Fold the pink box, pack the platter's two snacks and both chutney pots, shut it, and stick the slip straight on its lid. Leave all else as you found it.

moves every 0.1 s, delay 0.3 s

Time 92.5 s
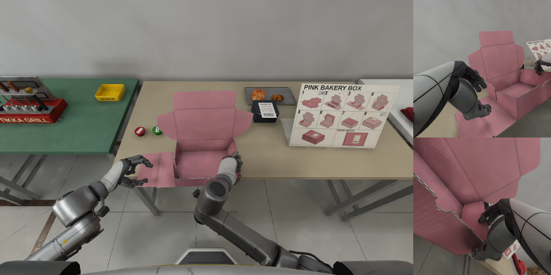C552 R529665333550583524510467594064t512511634i527587635m503595634r489544570e569647244 L443653324561573532488548413039t514477634i526421636m507421635r489457571e369613213 E500552

L494515486496493483500
L494516486496493483500t500501500i500499500m500499500
L495516486496494482500m500499500
L495515486496494482500i500498500m500498500
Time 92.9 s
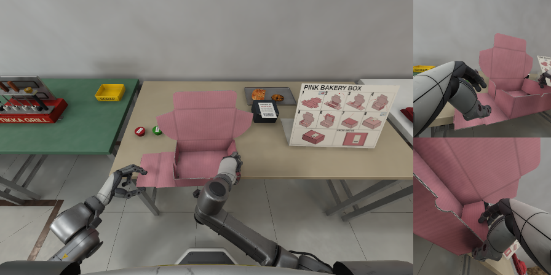C552 R529665333550583524510467594064t512511634i527587635m503595635r489544570e569647244 L439658319575557535509543410042t514479634i526420636m507420636r489457571e376616202 E500552

L495515486495493483500m500499500
L495515486495493483500t500502501m500499500
L495514487496493483500
L495515487496493483500t500502500i500499500m500499500
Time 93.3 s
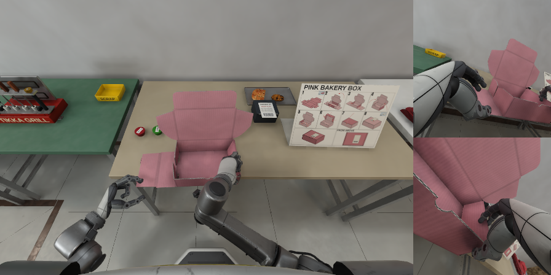C552 R529665333550583524510467594064t512511634i527587635m503595635r489544570e569647244 L437664313584538539528532410044t514479634i526419636m507419636r489457571e381618196 E500552

L496516487496494483500
L495519488496494483500i500499500m500498500
L494525489495494482500
L494535493496495486500
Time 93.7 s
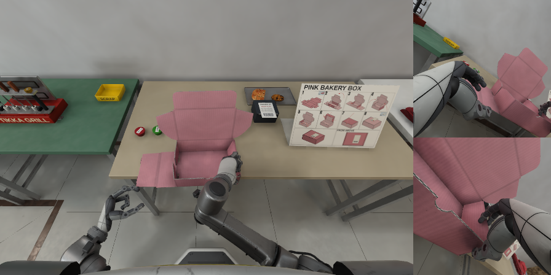C552 R529665333550583524510467594064t512511634i527587635m503595635r489544570e568647244 L434670307587518547544517412047t513481634i526418636m507418636r489457571e386620192 E500552

L494546500498497492500
L496540504
L498520503499499500500
hold
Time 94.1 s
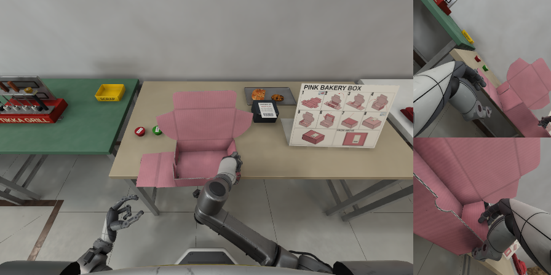C552 R529665333550583524510467594064t512511634i527588636m503595635r489544570e568647244 L431682304585501553553501415049t513482634i526417636m507416636r489457571e389623194 E500552

hold
hold
hold
hold
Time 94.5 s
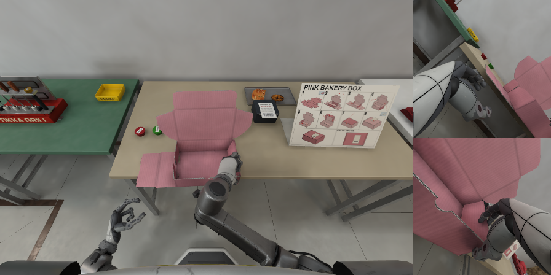C552 R529665333550583524510467594064t512511634i527587635m503595635r489544570e568647244 L430690304584500554554499416049t513482634i526417636m507416636r489457571e392628201 E500552

L501500501
hold
hold
L501500500
hold
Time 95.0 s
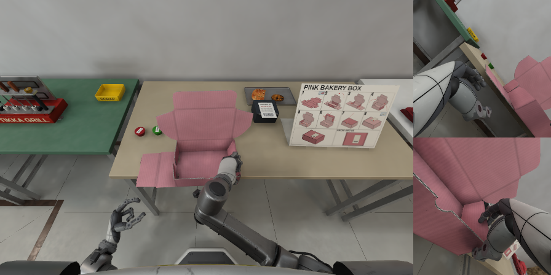C552 R529665333550583524510467594064t512511634i527587635m503595635r489544570e568647244 L430690305584500554554499416049t513482634i526417636m507416636r489457571e392628201 E500552

L502500504
L507499523500501500500
L513497542501501501500
L514488542502503503500
L511477531504506507500
L506470519506509510500
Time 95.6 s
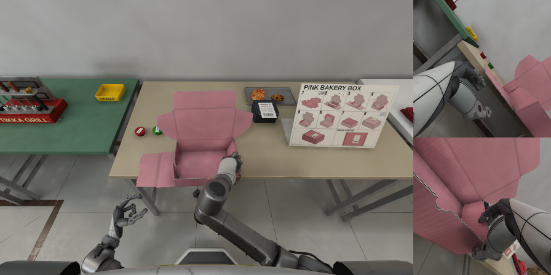C552 R529665333550583524510467594064t512511634i527588636m503595635r489544570e568647244 L431690309584500554554499416049t513482634i526417636m507416636r489457571e392630204 E500552

L502469511507511512500i500499500
L501469507508512513500
L502470507509512513500
L505475508510511512500
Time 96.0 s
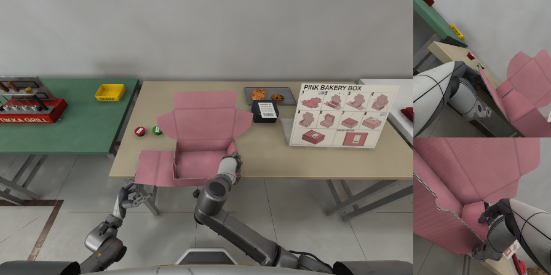C552 R529665333550583524510467594064t512511634i527587635m503595635r489544570e568647244 L436680323589506545544511411049t513482634i526417636m507416636r489457571e389630212 E500552

L509479510512510512500
L511481511513510511500i500498500
L511483510513511510500
L511483510513511510500
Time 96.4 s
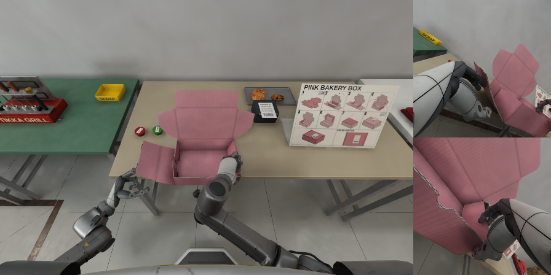C552 R529665333550583524510467594064t512511634i527587635m503595635r489544570e569647244 L438670326593519531524530408049t513482634i525417635m507416636r489457571e378623218 E500552

L511483511513510511500
L512485512513510510500i501498500
L514487511513511509500i501497500
L515489511514511509500
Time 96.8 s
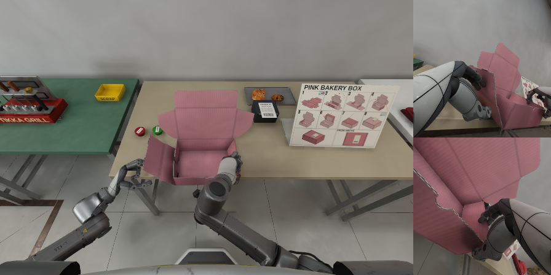C552 R529665333550583524510467594064t512511634i527587635m503595635r489544570e569647244 L442663330594529521504550414049t513482634i525417635m507416636r489457571e373620228 E500552

L516490512514511509500
L516490512513511509500
L516491512513511509500
L517492512514511508500
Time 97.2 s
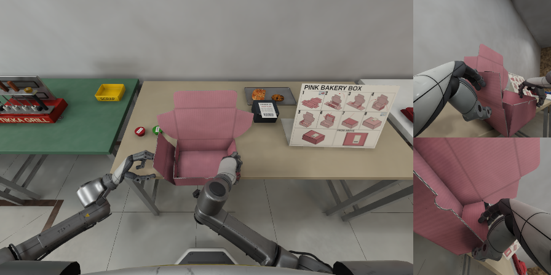C552 R529665333550583524510467594064t512511633i527587635m503595635r489544570e569647244 L448658334591538513483566427049t513482634i526416635m507416636r489457571e371618239 E500552

L517493512514511507500
L518494512514511507500i500499500
L518495513514511507500
L518495513514511507500
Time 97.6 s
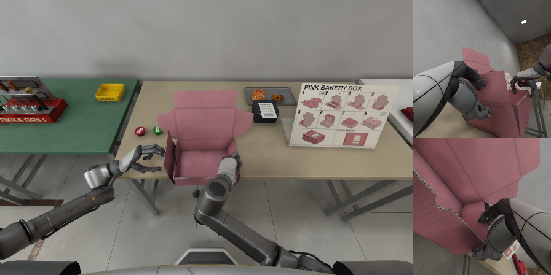C552 R529665333550583524509467594064t512511633i527587635m503595635r489544570e569647243 L455655339588547507464576446049t513482634i526416635m507416636r489457571e371616252 E500552

L517496511514511508500i500500501
L515496508513508511500
L512496505511505514500
L510497502510503516500
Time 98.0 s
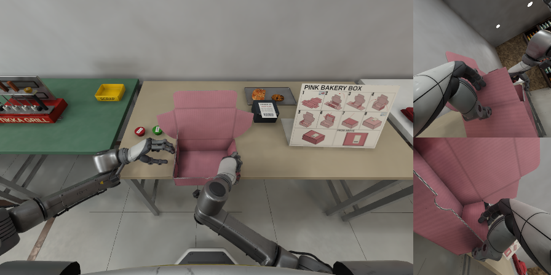C552 R529665333550583524509467594064t512511633i527587635m503595635r489544570e569647243 L462653345584555504449581470049t513482634i526416635m507416636r489457571e374614266 E500552

L510497502510502517500i500498500
L511498501510502517500i500498500
L510499501508502517500
L510501501505501518500
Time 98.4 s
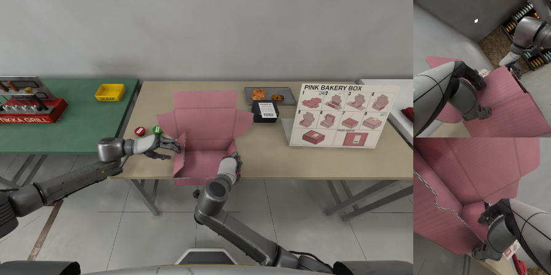C552 R529665333550583524509467594064t512511633i528587635m503595635r489544570e569647243 L466653347571570509431572488049t513482634i526417636m507416636r489457571e373609273 E500552

L511503501502501519500i500498500
L511506500500500520500
L510506500500500519500
L506503500500500512500i499499500
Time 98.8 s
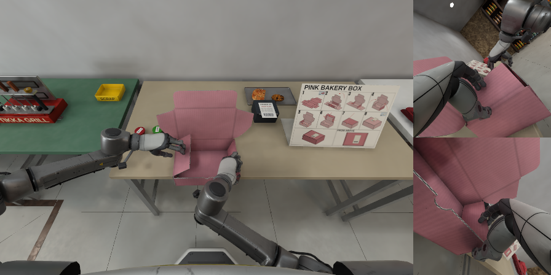C552 R529665333550583524509467594064t512511633i528587635m503595635r489544570e569647243 L469654348551585515415552496049t513482634i526416636m507416636r489457571e369599280 E500552

hold
Li499500500
hold
hold
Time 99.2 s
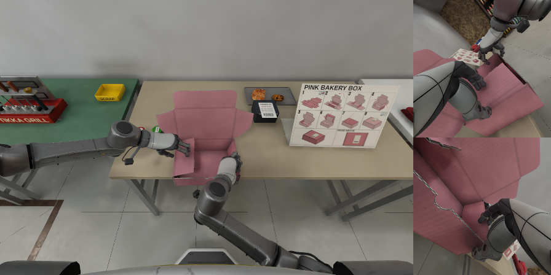C552 R529665333550583525509467594064t512511633i528587635m503595635r489544570e568647243 L471656348532594516405532496050t513482634i526415636m507416636r489457571e370585293 E500552

L504511495499501507500i500502499
L505521492499502515500
L506521494500502518500i501502500e521468539
L505517497500501518500t500499500m500502499e528462543
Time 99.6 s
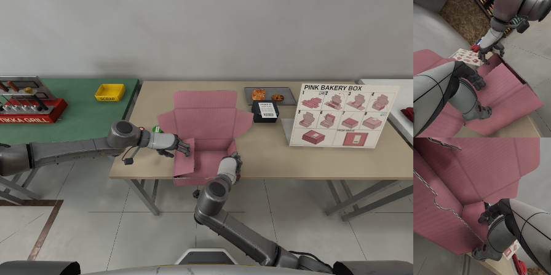C552 R529665333550583524509467594064t512511633i528587635m503595635r489544570e569647243 L471657348531594515405532496050t513482634i525414636m507416636r489457571e370585293 E500552

L503513498500500518500t500500501i501503501m500503500e534458544
L501510500501500516500t500492499i500503500m500504499r500500499e539456542
L499509500501500514500t500493499r500500498e543457538
L498508500500500514500t500494499r500499497
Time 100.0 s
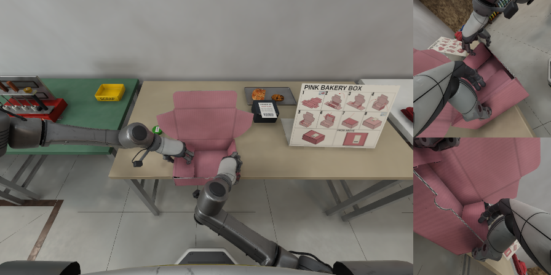C552 R529665333550583524509467594064t512511633i528587635m503595635r489544570e569647243 L472665345510598515401510498050t513482634i525416635m507416635r489457571e378573308 E500552

L499508499500501512500t500495500i500503500m500504500
L498507500501501510500t500496500i500503500
L497504499501500507500t500496500
Lt500496499i500503500m500503500
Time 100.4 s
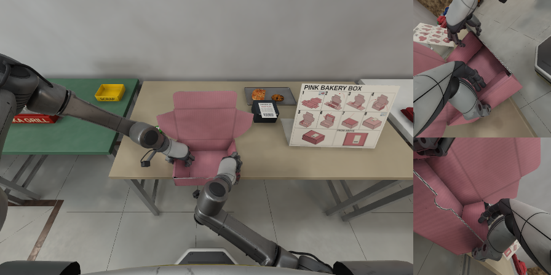C552 R529665333550583524509467594064t512511633i528587635m503595635r489544570e568647243 L471670345487598516401487498040t514476633i525419635m507420634r489456569e395554324 E500552

Lt500496500m500504500
Li500504500
L500500500t500497499m500504499
Lt500496499i500504500m499505499
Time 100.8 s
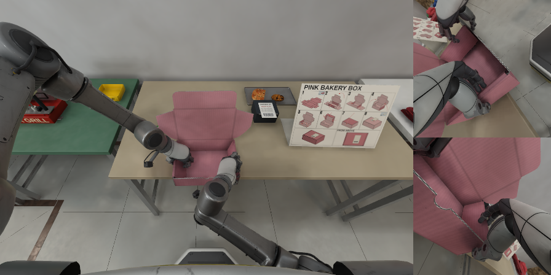C552 R529665333550583525509467594064t512511633i528587635m503595635r489544570e568647243 L469671345480596517402480498034t515472633i525421635m507422635r489456568e408546330 E500552

Lt500495499i500505499r500500499
Lt500494499m500505499
Lt500493499i499505499
L500500499t500492498i499505499m500505499r500500499
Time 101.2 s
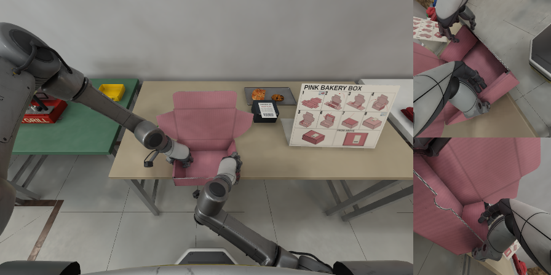C552 R529665333550583524509467594064t512511633i528587635m503595635r489544570e568647243 L469671346479596517402479498030t515470633i526423635m507425635r489456568e409546330 E500552

Lt500491498
Lt500489497i500505499m500505498r500500499
L501499498500500497500t500489497i500505499m500505498r500500499
L500499499500500493500t500488497i499505499m500505498
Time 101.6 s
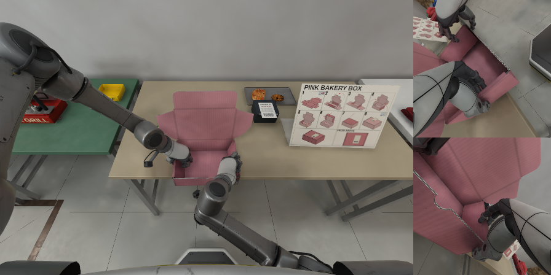C552 R529665333550583524509467594064t512511633i528587635m503595635r489544570e568647243 L469671346479596517402479498025t515469633i525426635m507427635r489456567e409546330 E500552

L498499499500500490500t500486496i499505499m500505499r500500499
L497499500500500489500t500484496i499505499
L497499500500500489500t500484496i500506499m500505499r500499499
L498499500501500488500t500484495m499506498r500499499
